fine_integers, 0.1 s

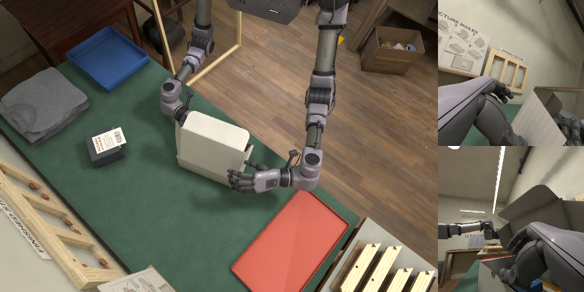R 461 1 105, -5 90 -42, 63 36 69, 38, tips 17 23 124, 23 76 125, 5 76 125, -13 77 122, -34 76 110. L 589 144 171, -15 -89 -42, -82 35 -45, 78, tips 14 1 124, 25 -92 125, 5 -92 125, -15 -93 122, -38 -92 108. Base. Camera 935 187 1047, -41 -14 -90, -39 92 3
46112,58,10490,-7516,-22383,-13969,3828,1664,2250,12405,2310,7580,12508,500,7578,12505,-1342,7670,12211,-3421,7639,10963,58863,14381,17077,9554,-20149,11607,7818,1409,109,12423,2461,-9193,12547,500,-9224,12507,-1488,-9264,12164,-3756,-9211,10770,0,0,0

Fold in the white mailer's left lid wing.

45856,37,9776,-7491,-22422,-13985,5915,564,150,12305,2293,7601,12510,500,7597,12510,-1361,7678,12206,-3383,7631,10963,58706,12990,17277,9418,-20233,11629,7828,1680,150,12437,2454,-9213,12545,500,-9209,12508,-1529,-9276,12168,-3728,-9247,10755,-6,-14,-1
